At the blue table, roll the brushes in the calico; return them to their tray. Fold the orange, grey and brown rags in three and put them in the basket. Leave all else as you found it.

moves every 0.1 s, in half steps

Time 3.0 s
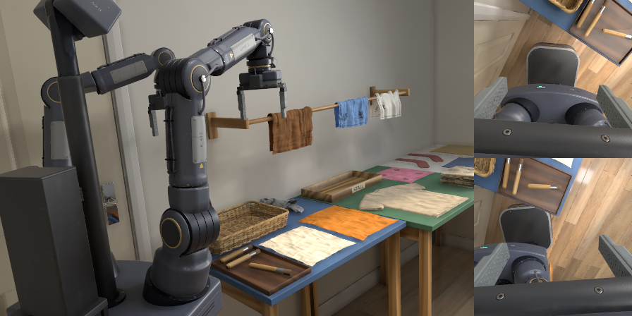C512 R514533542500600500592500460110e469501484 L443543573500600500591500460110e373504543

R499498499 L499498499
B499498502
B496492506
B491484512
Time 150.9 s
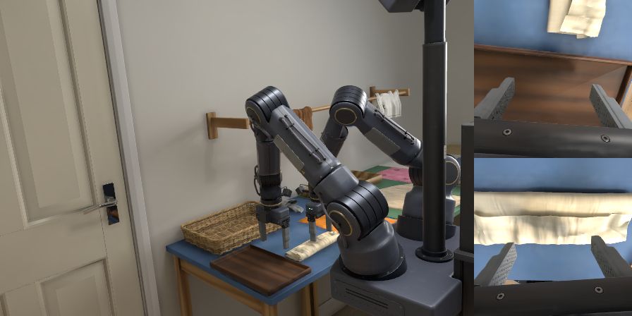C512 R561647592500600500568500574091e575530542 L518641570500600500565500424092e516524518

R516490518500472500500 L513500504
R517490519500468500500 L513500504
R517490519500466500500 L514500503
R519492521500462500500 L517500502
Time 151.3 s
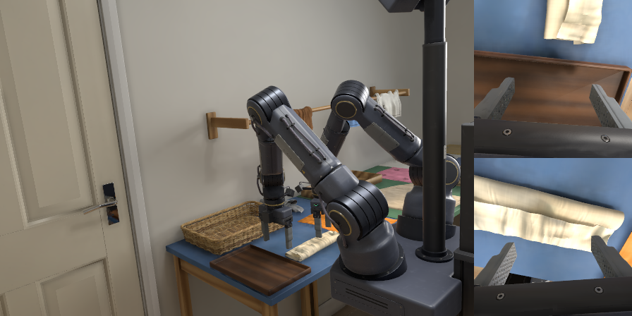C512 R564645597500600500549500587091e578526548 L520642571500600500565500424092e517524519

R519492521500462500500 L516500504
R516494521500462500500e510490527 L516500504
R516494521500462500500e512492525 L516500504
R517496519500462500500e513492527 L516502504
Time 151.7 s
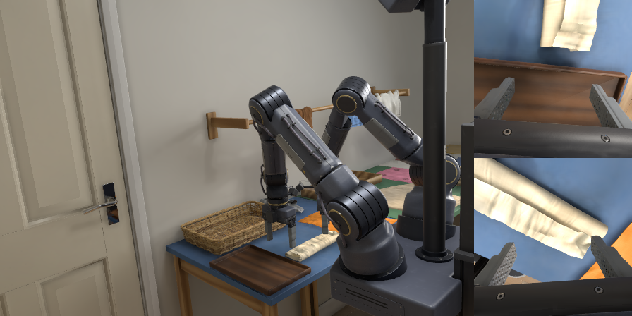C512 R567644601500600500523500597091e581524554 L523642572500600500565500424092e519524521

R516496518500462500500 L516502504
R513498515501464501500 L516502504
R512498514501468501500 L516502504
R513500512500468500500 L516502504
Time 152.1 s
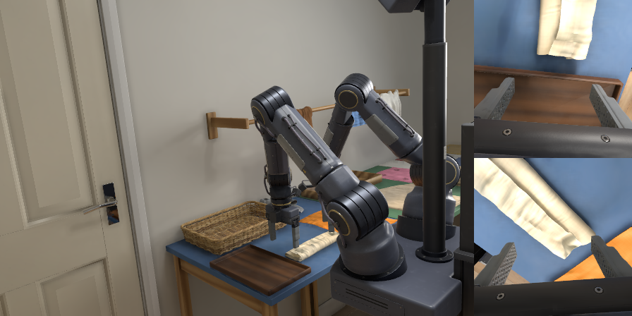C512 R570644604500600500498500600091e585522560 L526643573500600500565500424092e520524522

R512500511500466500500 L516502507
R512502511500462500500 L516504507
R512502511500462500500 L519506507
R513504512501462499500 L519506507
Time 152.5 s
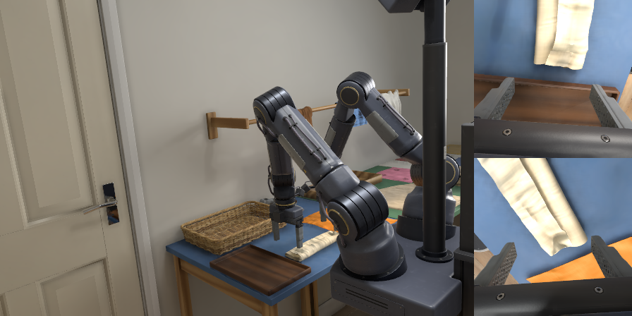C512 R572644607500600500471500596091e588521566 L529644575500600500565500424092e521525525

R512504511500462500500e506500522 L519506507
R510506510500462500500 L516508507
R507506510500466500500 L516508507
R509506508500470500500 L514510505
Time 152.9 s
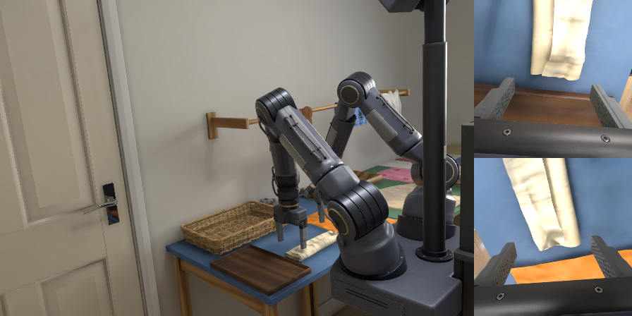C512 R573646610500600500447500585091e590520571 L533646576500600500565500424092e523526528

R507506507501472501500 L514510505
R506508506501478501500 L511510503
R504508504500484500500 L509510503
R504508501500492500500 L507510501
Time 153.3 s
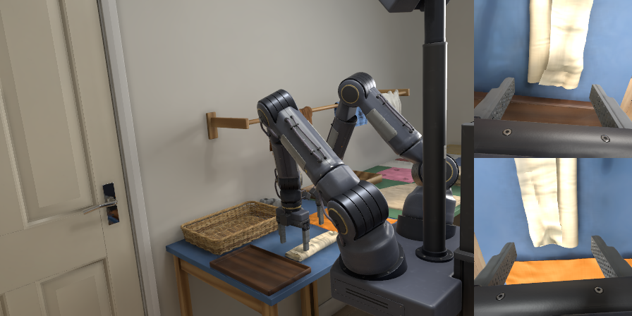C512 R575648611500600500435500576091e591521575 L534648577500600500565500424092e524527530

R501510499500496500500 L504512501
R501516499 L503516500
R500520500 L503520500
R501524499 L503522500
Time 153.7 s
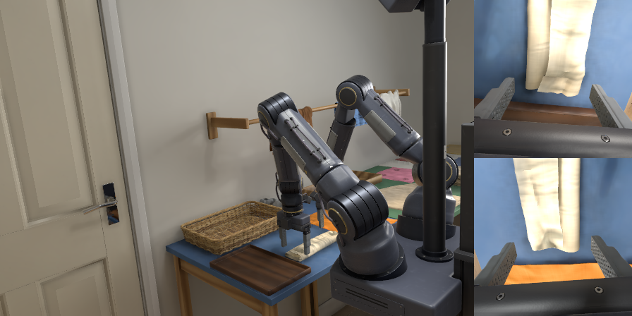C512 R575651611500600500434500576091e590523577 L535652578500600500565500424092e524529533

R500524497 L501524499
R500524497 L501524499
R499524499 L501522499
R500520500 L501516499
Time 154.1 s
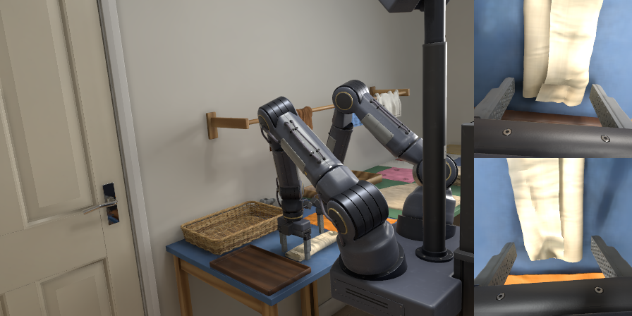C512 R574657611500600500435500576091e588526580 L535657578500600500565500424092e524532536

R501514499 L501512499
L501506499
hold
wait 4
R499500499
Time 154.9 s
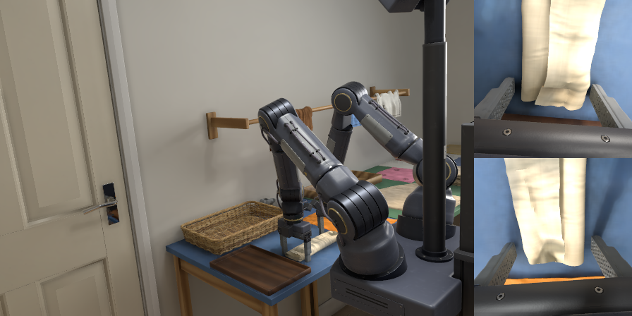C512 R574658611500600500435500576091e587528582 L535658578500600500565500424092e524533537

hold
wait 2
R501498499500500500495 L501498499500500500495
hold
hold
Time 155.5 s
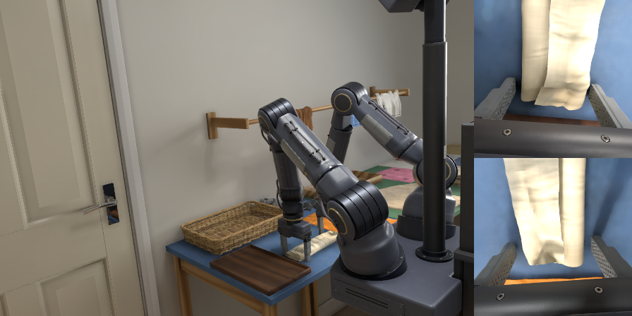C512 R574658611500600500435500576091e587528582 L535658578500600500565500424087e524533537

L501500499500500500495
R501498499500500500495 L501500499500500500495
R501498499500500500495 L501500499500500500495
R501500499500500500495 L501498499500500500495
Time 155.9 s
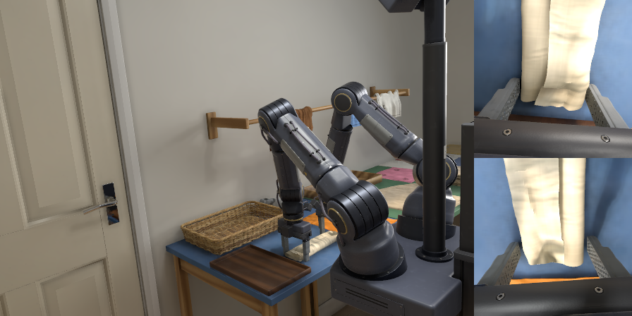C512 R574658611500600500435500576079e587528582 L535658578500600500565500424077e524533537

R501500499500500500495 L501498499500500500495
R501498499500500500495 L501498499501500501495
R501498499501500501495 L500498497501500501495
R501498499501500501495 L500498497500500500495
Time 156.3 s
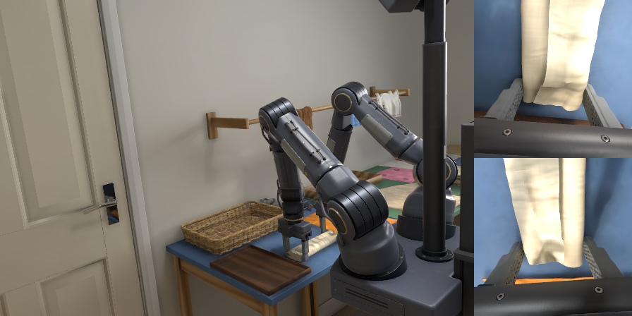C512 R574658611500600500435500576069e587528582 L535658578500600500565500424067e525533537

R500500497500500500495 L500500500500500500495
R500500497500500500495 L500500500500500500495
R501498499500500500495 L501500499500500500495
R501498499500500500495 L501498499500500500495
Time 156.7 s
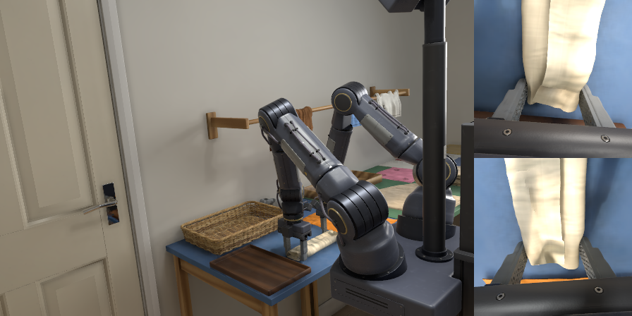C512 R574658611500600500435500576059e587528582 L535658578500600500565500424057e525533537

R500498500500500500495 L501498499500500500495
R501500499500500500495 L501498499500500500495
R501498499500500500495 L501500499500500500495
R501498499500500500495 L501500499500500500495
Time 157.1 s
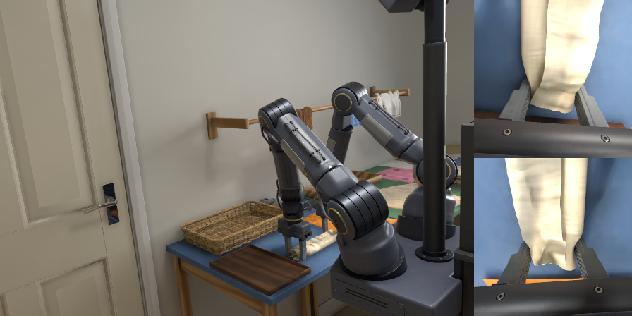C512 R574658611500600500435500576049e587528582 L535658578500600500565500424047e525533537

R501498499500500500495 L501498499500500500495
R501500499500500500495 L500498497500500500495
R501500499500500500495 L500498497500500500495
R501498499500500500495 L501500499500500500495
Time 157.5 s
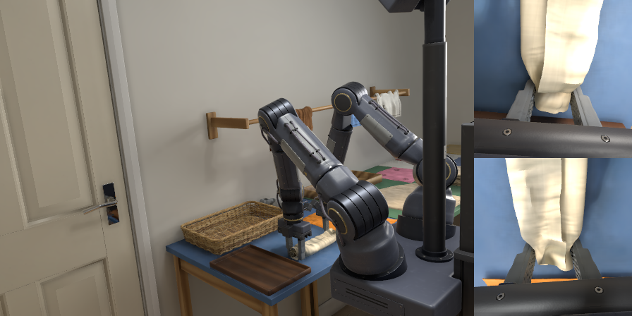C512 R574658611500600500435500576039e587528582 L535658578500600500565500424037e524533537

R501498499500500500495 L501498499500500500495
R501498499500500500495 L501498499501500501495
R500500497500500500495 L500498500501500501495
R499500499500500500495 L500500500500500500495
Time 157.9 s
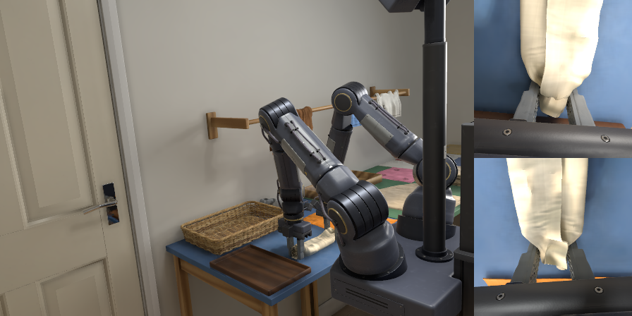C512 R574658611500600500435500576029e587528582 L535658578500600500565500424027e525533537

R500498500500500500495 L501500499500500500495
R501498499500500500495 L500500497500500500495
R501498499501500501495 L501498499500500500495
R501500499501500501495 L501498499500500500495
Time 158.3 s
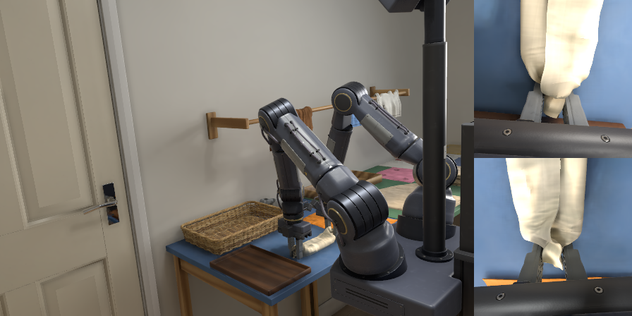C512 R574658611500600500435500576019e587528582 L535658578500600500565500424018e525533537

R501498499500500500495 L501498499500500500495
R501498499500500500495 L500500497500500500495
R501498499501500499495 L499500499500500500495
R501500499500500500495 L501500499500500500496
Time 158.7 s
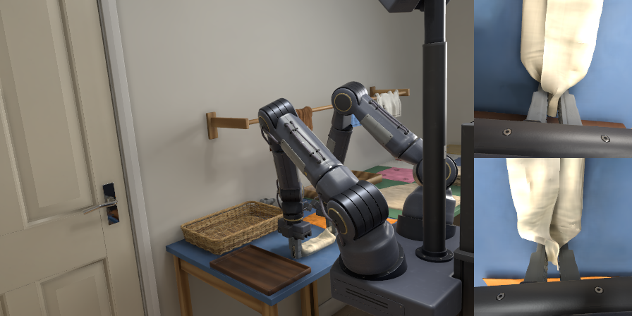C512 R574658611500600500435500576009e587528582 L535658578500600500565500424009e524533537

R500500497500500500497 L501498499500500500497
R500498500500500500497
L501498499500500500497
R501498499500500500497
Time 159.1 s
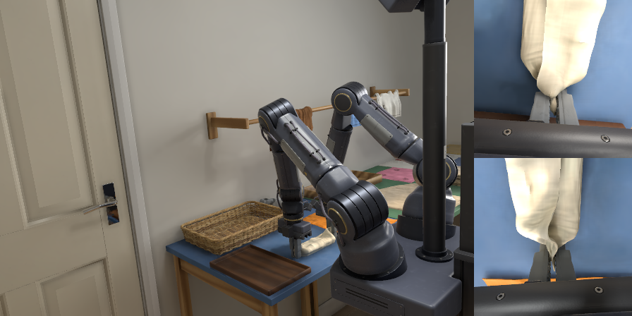C512 R574658611500600500434500575005e587528582 L535658578500600500565500424007e525533537

Re494504494
hold
R501500499500500500505
hold
hold
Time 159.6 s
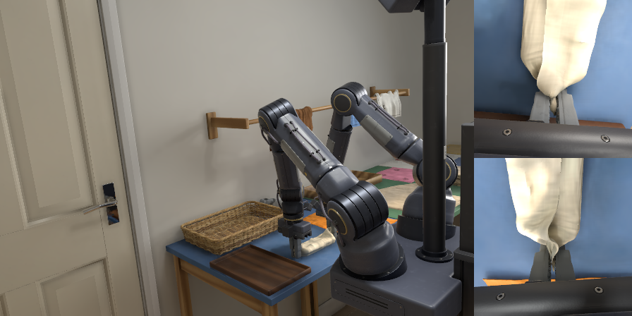C512 R574658611500600500434500576005e587528581 L535658578500600500565500424007e525533537

hold
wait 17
L500500497
hold
hold
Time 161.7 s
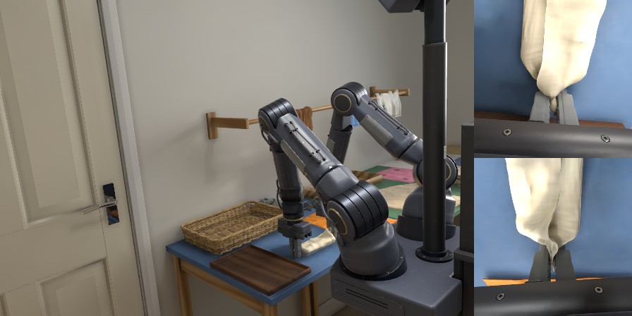C512 R574658611500600500435500576005e587528581 L535658578500600500565500424007e524533537

R501490499 L500492497
R501482499 L501484499
R501476499 L501476499
R500474497 L500472500
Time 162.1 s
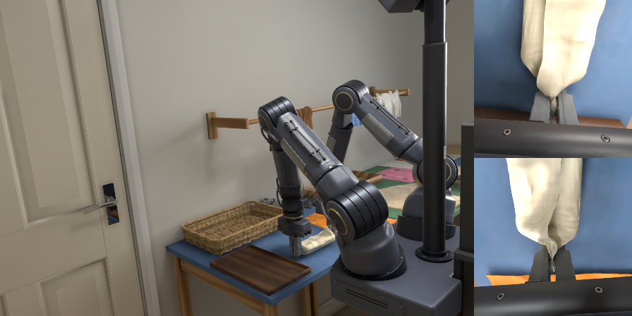C512 R574655611500600500435500576005e588526579 L535656578500600500565500424006e524532535

R497468492500506500500 L492468503500506500500
R494464486500512500500 L483464506500512500500
R488464478500522500500 L469464509500522500500
R485468472500528500500 L458468512501528501500
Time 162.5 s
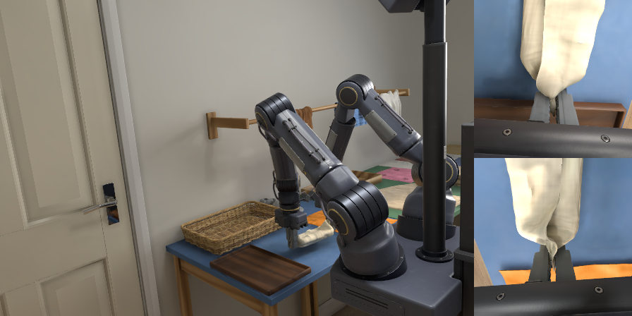C512 R573649608500600500441500581005e590522573 L532649579500600500559500419006e522529531

R484480468501530499500 L454480514501530501500
R482490466500530500500 L456490514500530500500
R479496464500530500500 L458496512500530500500
R477496461500530500500e476506452 L456496511500530500500
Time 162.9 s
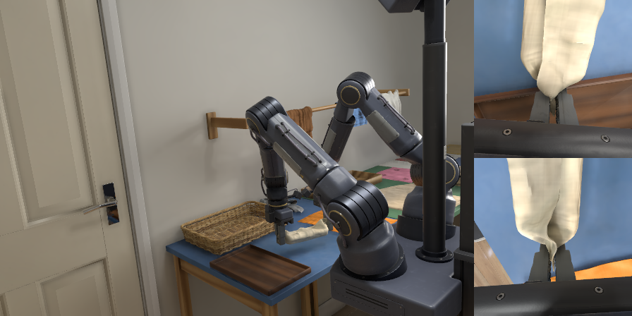C512 R569646601500600500460500592005e587521564 L522646582500600500540500408006e515531527

R474496458500530500500e475508448 L456496511500530500500
R474498458500530500500 L458496509500530500500
R471498458500530500500 L461498509501530501500
R469498457500530500500 L461498507501530501500
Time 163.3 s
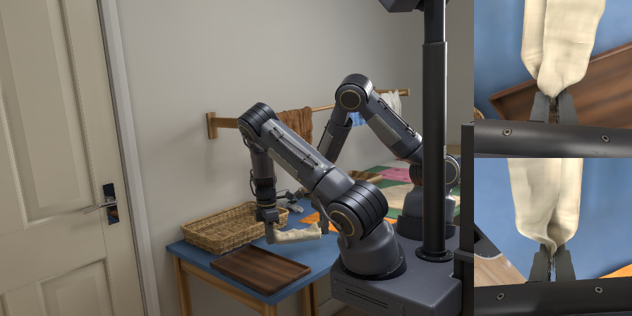C512 R563646593500600500480500598005e583522553 L513646584500600500519500402006e510535525

R469498454500530500500 L462498505500530500500
R468498455500530500500 L463498504500530500500
R466498454499530501500 L468498505500530500500
R465500453499530501500e487518444 L466498504501530501500
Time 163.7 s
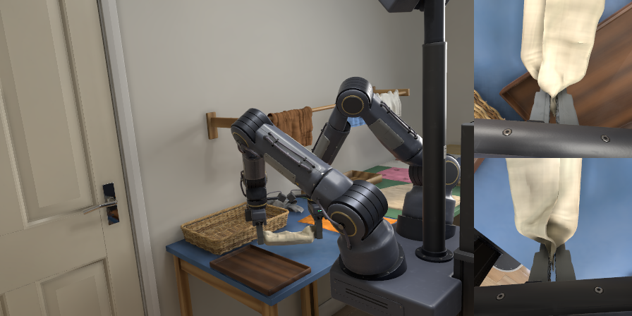C512 R556645584501600500502500600005e580524543 L505646585501600500498500400006e505538524

R462500450500530500500 L466498504501530501500
R461498449500530500500 L468498502500530500500
R459498447500530500500 L469498501500530500500
R459498450500530500500 L472498501500530500500
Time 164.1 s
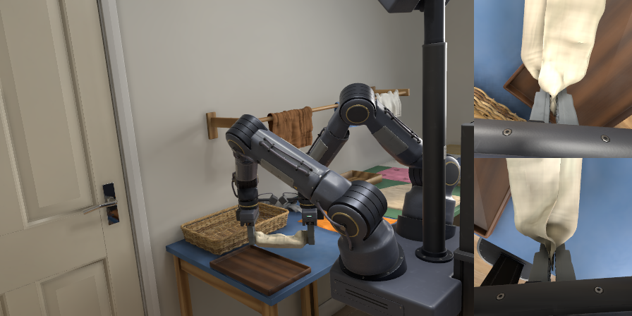C512 R548645573501600500523500597005e579529530 L498646586501600500476500403006e502542522

R456498450500530500500 L473498499500530503500
R456500450499530501500e493528449 L477498498501530501500
R454500447499532501500 L477500495500532500500
R448500445500534500500 L476500493500534500500
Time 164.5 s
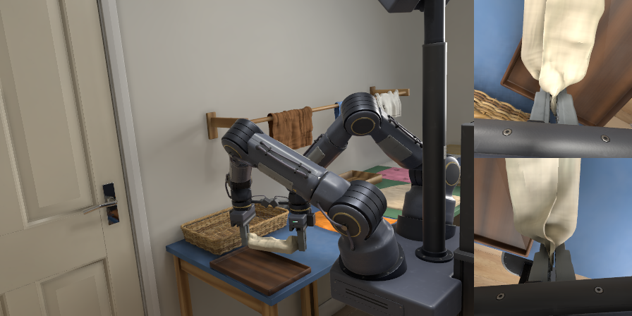C512 R538646562501600500544500590005e577535519 L493646585500600500455500410006e499544520

R444500443500536500500 L479500493500534500500
R442502442501536501500 L480502492500536500500
R445504445500534503500e492540462 L481504491500534500500
R451506450499530501500e491540469 L484504493500530500500
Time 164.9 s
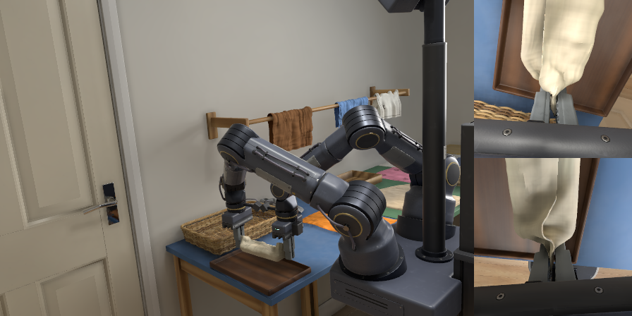C512 R526646551501600500565499576005e576542511 L488647583501600500435501424006e496546517

R461506460499524501500 L489504495499524501505
R474506472500518500500 L494506497501518501500
R485510483500512500500 L499510499501510501500
R493516490 L499516499500506500500
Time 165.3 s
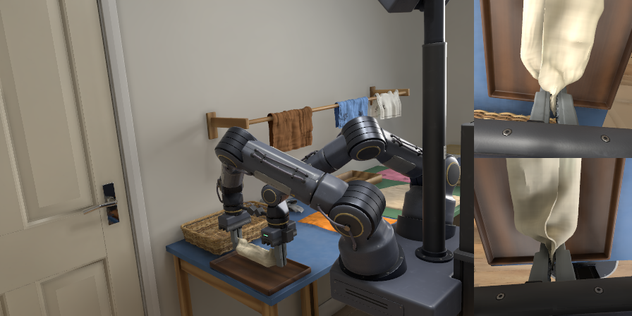C512 R519648544501600500575499566005e575548507 L486648583500600500425500434006e494548516

R496522496499504501500 L500522500500504500500
R497524497499504501500 L501524499500504500500
R498522496 L503522497
R500518497500502500500 L501516499
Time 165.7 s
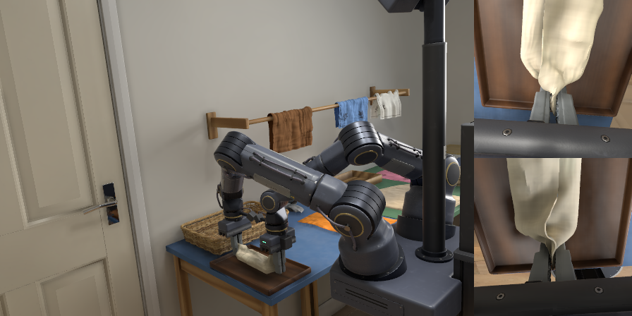C512 R518653543500600499576500565005e573551508 L485654582501600500423500436006e493551518

R501508499 L503508500
hold
R503498500 L503498500
hold
hold
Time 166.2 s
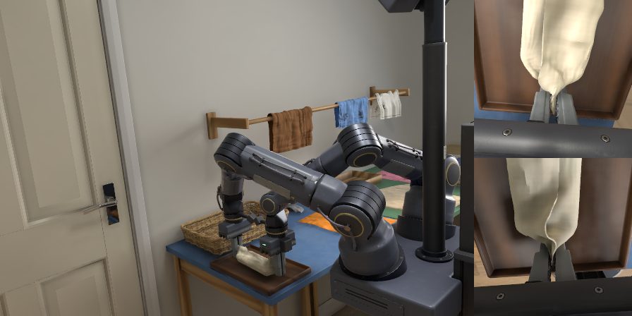C512 R518655543501600499577500564005e572552508 L485655582501600500423500436006e493552518

hold
hold
L504498501
R503498500
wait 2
R503500500 L503500500
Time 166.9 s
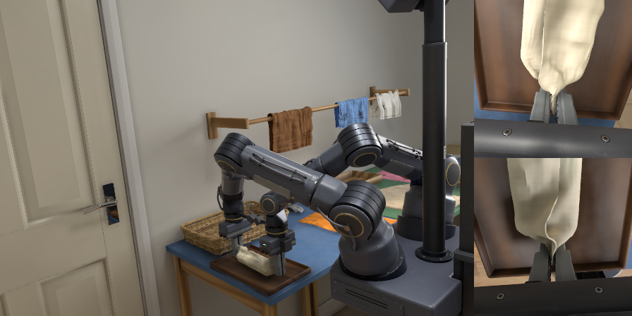C512 R518655543501600499577500564005e572552508 L486655583501600500423500436006e493552518

R503504500 L501502501
R503506500 L500504500
R504506498 L500504500
R504504498 L501504499
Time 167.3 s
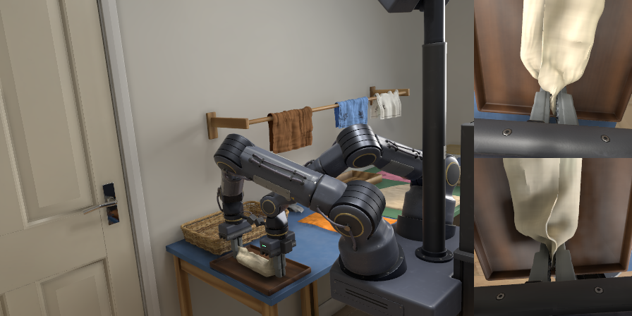C512 R518656543500600500577500564005e572552508 L485656583501600500423500436006e493553519

R504504498 L503504500
hold
hold
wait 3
R503500500501500501540 L503498500500500500540
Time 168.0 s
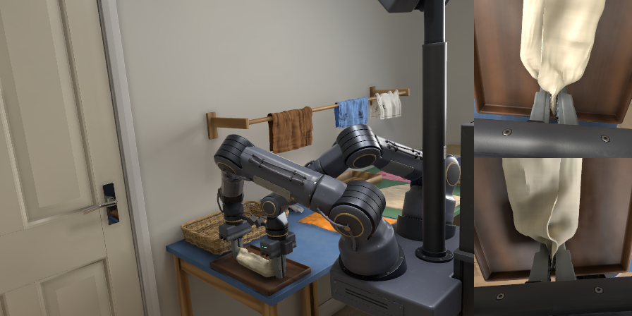C512 R518656543500600500577500564005e572553508 L486657583501600500423500436006e493553519

R503500500501500501540 L503498500500500500540
R503498500500500500540 L503498500500500500540
R503498500500500500540 L501498501500502500540
R500498500500500500540 L503498500500502500540
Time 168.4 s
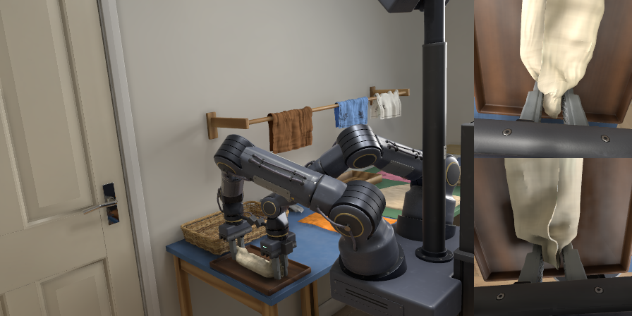C512 R518657543500600500576500564028e572553508 L486657583501600500423501436028e493553519

R501498499500500500540 L501498499500500500540
R503498500500500500538 L501498499500500503538
hold
L503498500500500500500
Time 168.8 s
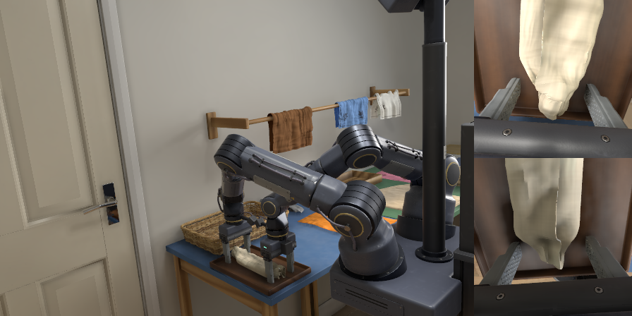C512 R518657543500600500576500565080e572553508 L486657583500600500423500436080e493553519

hold
hold
hold
R503486500 L503486500
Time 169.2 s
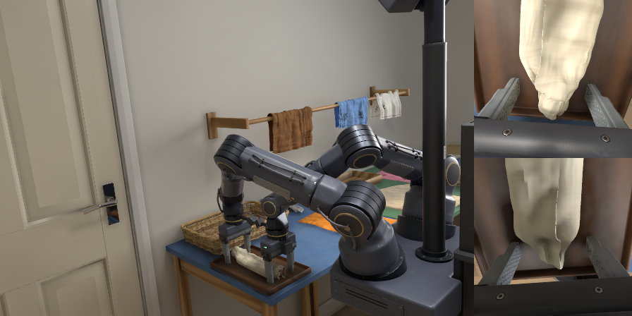C512 R518656543500600500576500565080e572553508 L485657583500600500423500436080e493553519

R503472500e507492496 L501472501
R503462497 L501460501
R503460497 L501458501
R504456498 L501456501
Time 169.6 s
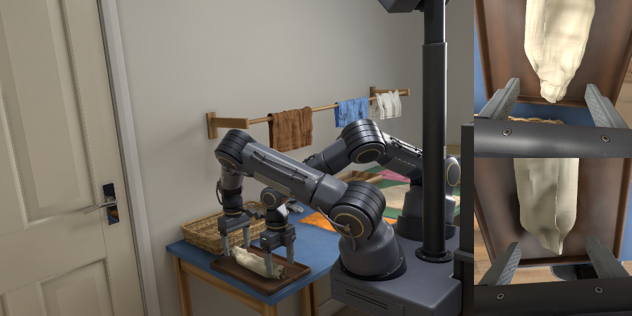C512 R518649543500600500576500565080e574549507 L485649583500600500423500436080e494550517

R504458498 L501458501
R504464498 L501464501
R504472501 L503472500
R507478504 L506480500500496500500
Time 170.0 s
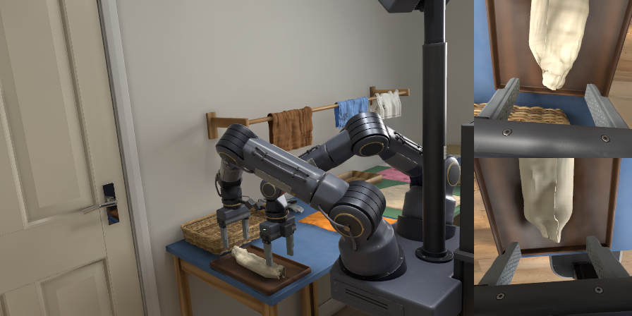C512 R519642543500600500576500564080e577545507 L485642583500600500423500436080e495546515

R511482508 L507482501500490500500
R517484514 L510484501500484500500
R523486519e507488501 L511486503500480500500
R532486525e507486501 L516488504500474500500
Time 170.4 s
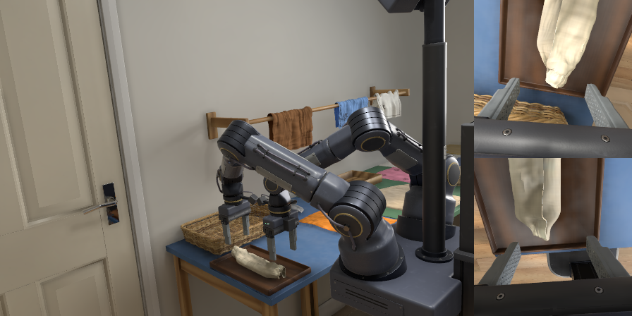C512 R522639546500600500576500565080e578542507 L487639584501600500432501427080e497544515

R535486528 L518488504500468500500
R539488532 L521488504499464501500
R539490535 L520490505499464501500
R540490536 L520492505500462500500
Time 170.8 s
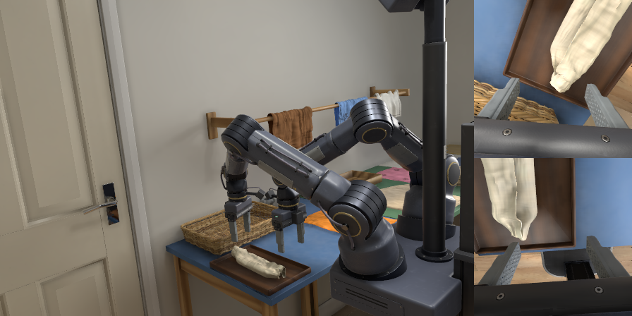C512 R529637552500600500576500565080e581537509 L490638585500600500450500414080e499541517

R540490536 L521492504500460500500
R540492536e506486514 L523492502500460500500
R540492536 L523492505500462500500
R536494532 L518492504500464500500
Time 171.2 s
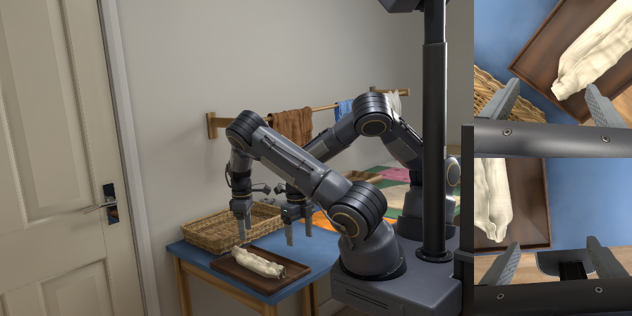C512 R538635560500600500576500565080e582534513 L494636586500600500479500402080e502538518

R533492532 L518492504500466500500
R530494529 L518494501500468500500
R529494530 L518494501500470500500
R529496530 L518494501500470500500
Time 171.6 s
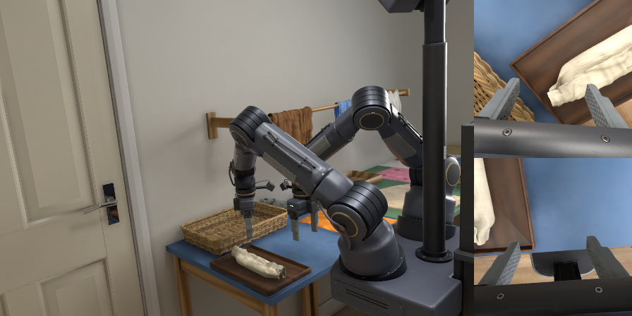C512 R543634567500600500576500565080e583530517 L498635586501600500503500400080e505536520

R526496531e496494516 L517494502500470500500
R526496531 L516494501500470500500
R525496532 L516494501500470500500
R525496535 L517494500499470501500
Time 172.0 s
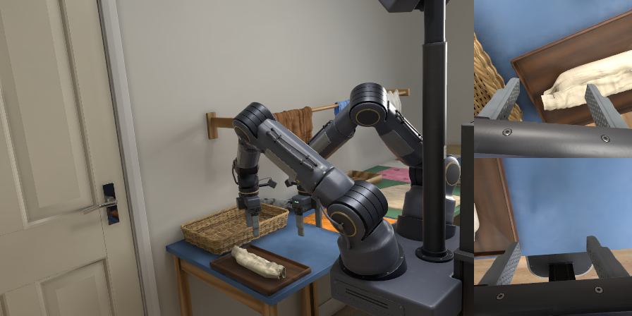C512 R548634574500600500576500565080e583528521 L501634587501600500525500403080e507534521

R523496536 L518494501499470501500
R523496536 L518496501500470500500
R522498535 L517496500500470500500
R521498534e492500523 L516496501500470500500
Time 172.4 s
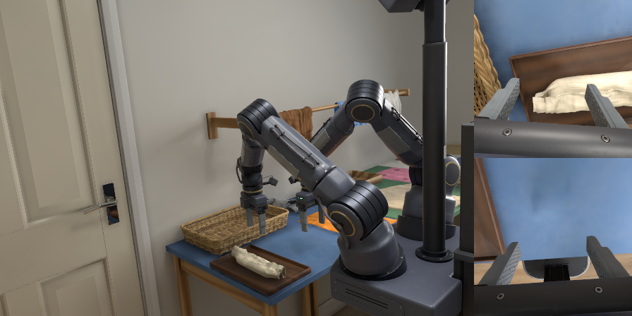C512 R552633581500600500576500565080e582526527 L504634587500600500545500411080e510532522

R521496536 L518494501501468501500
R519496535 L517496500500468500500
R519496535 L516496498500470500500
R518498534 L516496501500470500500
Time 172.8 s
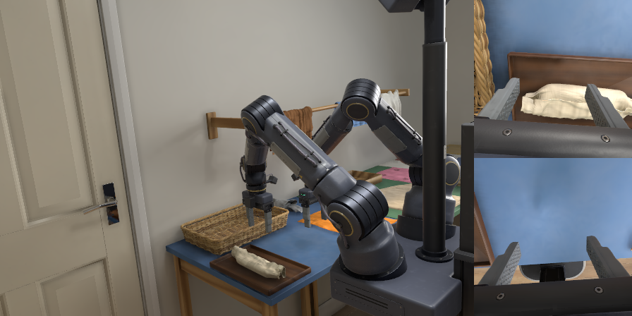C512 R556633589500600500576500564080e581525532 L507633587500600500564500423080e513530523

R518498534 L516494501500470500500
R515496531 L516496501500472500500e506498503
R512496531 L514496500500472500500
R512498528 L514498497500470500500
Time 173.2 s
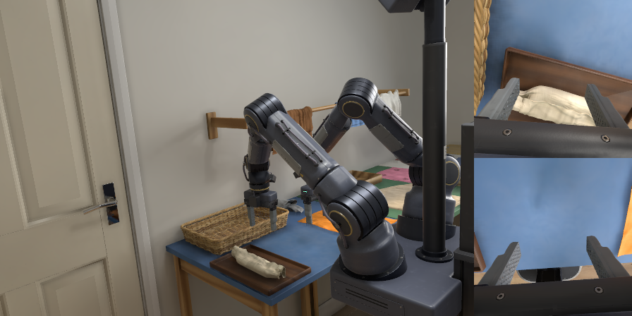C512 R558633595500600500576500564080e581525538 L510633587500600500579500438080e515529523

R512498528 L514496500500470500500
R512496528 L516496501500470500500
R510496527e492506517 L514496500500470500500
R509498525 L514498500500470500500
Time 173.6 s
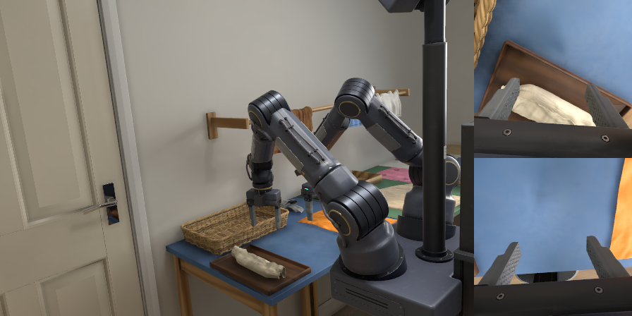C512 R560632601500600500576500565080e580525542 L512632587500600500590500457080e518527524

R508498524 L514496500500468500500
R508498527 L514496500500468500500
R508496527 L513496501500468500500
R505496527 L513498501500466500500
